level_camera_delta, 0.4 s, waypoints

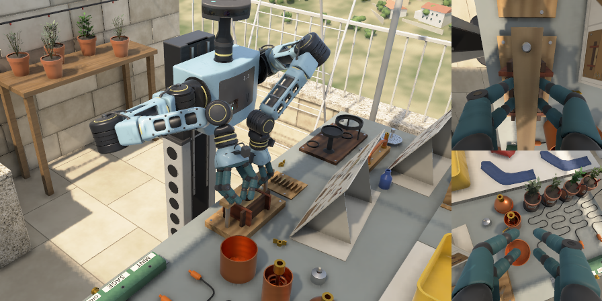R 57 697 901, 27 83 -48, -84 -5 -55, 21, tips 18 -18 131, 19 18 131, -19 18 131, -19 -18 131. L 125 872 1222, -1 100 0, 78 0 -63, 29, tips 18 22 130, 19 -23 131, -19 -23 131, -19 22 131. Base. Camera 1008, 1 53 85, 100 -3 0

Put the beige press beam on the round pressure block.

R500500500500500500501t500500500i500500500m500500500r500500500 L500500500500500500485t500479492i500537480m500538478r500464480 B500500500
